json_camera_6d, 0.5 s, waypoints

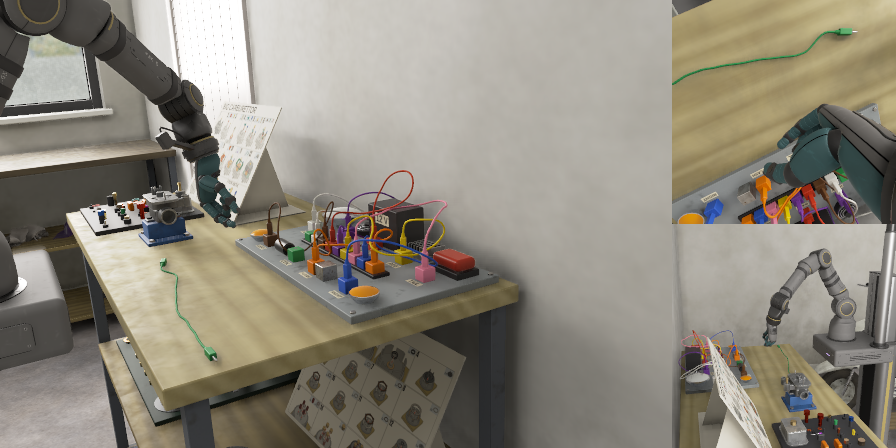R -179 -14 1068, 68 64 -36, -28 68 68, 13, tips 12 21 104, 12 57 105, 5 37 62. Base. Camera 378, -6 -96 -26
{"arm": {"position": [-0.179, -0.014, 1.068], "rotation": [-0.674, 0.362, -0.643, -0.280, 0.680, 0.677], "gripper": 0.013, "thumb": [0.012, 0.021, 0.104], "index": [0.012, 0.057, 0.105], "middle": [0.005, 0.037, 0.062]}, "base": [0.000, 0.000, 0.000]}

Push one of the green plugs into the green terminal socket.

{"arm": {"position": [-0.186, 0.022, 0.973], "rotation": [-0.477, -0.177, -0.861, -0.577, 0.802, 0.155], "gripper": 0.013, "thumb": [0.012, 0.022, 0.104], "index": [0.012, 0.057, 0.105], "middle": [0.006, 0.037, 0.062]}, "base": [0.000, 0.000, 0.000]}
